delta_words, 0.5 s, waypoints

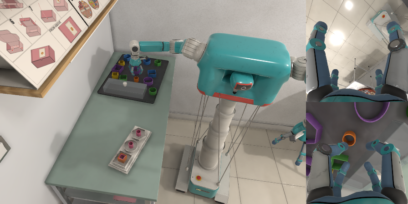R -120 970 1329, 0 100 -1, -43 -1 -90, 48, tips 0 -31 123, 31 0 123, 0 31 123, -31 0 123. L 559 705 484, 0 100 0, -96 0 29, 126, tips 0 73 123, 73 0 123, 0 -73 123, -73 0 123. Base. Camera 1929, 1 69 72, 100 -1 0

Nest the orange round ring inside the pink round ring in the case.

R right 1 down 26 away 26 tipaway 0i500500500m500500500r500500500 L down 1 near 1 tipaway 0 B500500500
